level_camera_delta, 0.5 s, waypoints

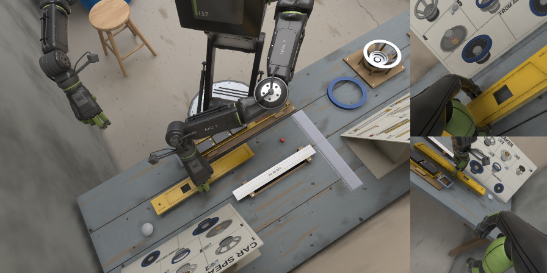R -425 795 403, 1 100 0, 50 0 -87, 42, tips 15 18 124, 23 75 125, 6 75 125, -10 41 66, -21 39 60. L -101 918 201, 1 100 -1, -52 2 85, 51, tips 15 -14 124, 23 -80 125, 7 -80 125, -10 -40 60, -21 -40 55. Base. Camera 951, -8 93 37, 100 8 0

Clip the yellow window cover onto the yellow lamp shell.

R500500500500500500500t500500500i500500500r500500500l500500500 L500474500500500500485t501482498i499509499m500510498r499498496l500499497 B500500500
